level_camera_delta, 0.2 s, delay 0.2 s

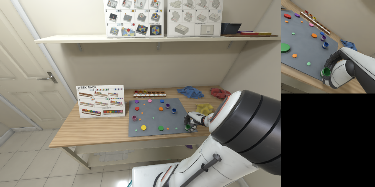R 387 684 422, 0 100 0, 3 0 100, 32, tips 21 40 177, 34 93 178, 9 93 178, -14 57 94, -30 55 84. Base. Camera 736, 0 63 78, 100 0 0

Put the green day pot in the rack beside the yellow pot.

R500507500500500500482t501513497i499493498m500494498r500500496l501500497
